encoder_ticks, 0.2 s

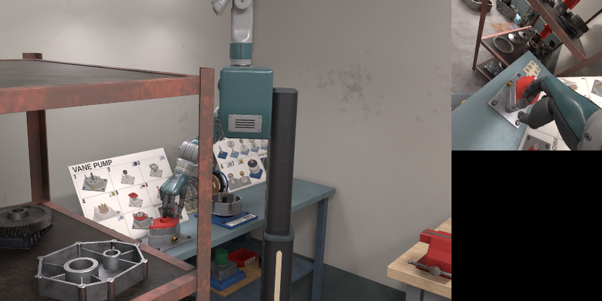R joints 18 54 -74 133 17 -51 21, 263 -32 94, 2 -2 -100, 50 87 -1, 30, tips 15 24 124, 23 70 125, 5 67 125, -10 40 62, -22 40 56. Torso joints 898. Base. Camera 48 1605 706, 3 -97 -23, -100 -3 3
2257,2660,1204,3567,2242,1469,2289,30,15,24,124,23,70,125,5,67,125,-10,40,62,-22,40,56,898,0,0,2048

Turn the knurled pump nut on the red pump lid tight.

2453,2665,1072,3508,2566,1560,1927,25,16,32,123,23,69,125,7,68,125,-10,40,66,-21,39,59,898,0,0,2048
